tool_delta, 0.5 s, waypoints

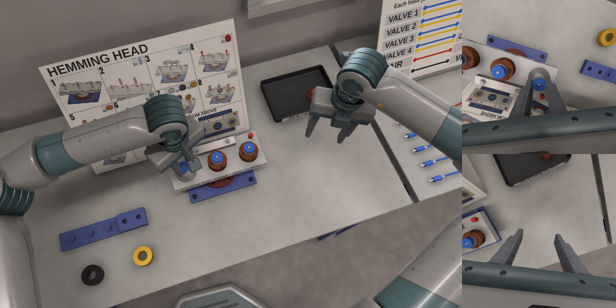R 241 776 372, 0 100 0, 98 0 -21, 70. L -115 812 297, 1 100 0, -72 0 -69, 26. Base. Camera 959, 0 93 38, 100 0 0

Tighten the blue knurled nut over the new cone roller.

R500500500500500500500 L498500501500499630494 B500500500
